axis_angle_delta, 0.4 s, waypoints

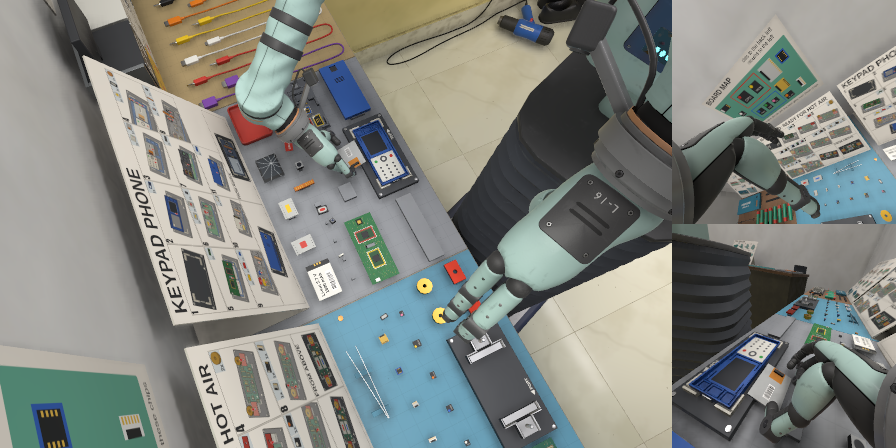R 312 -345 16, -56 19 -81, 33 95 0, 33, tips 13 8 92, 13 71 93, 5 37 62. L 470 -29 463, 0 0 -100, -100 0 0, 81, tips 13 10 103, 18 -89 104, 3 -90 105. Base. Camera 614 -52 799, -23 -25 -94, -71 70 -1

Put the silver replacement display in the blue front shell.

right position: -1.2 0.4 -0.7; rotation: -0.88 -0.47 0.07 0.1; gripper: 3.3; thumb: 0.0 0.0 0.0; index: -0.1 0.0 0.0; middle: 0.0 0.0 0.0
left position: 0.0 0.0 0.0
base: 0.0 0.0 0.0
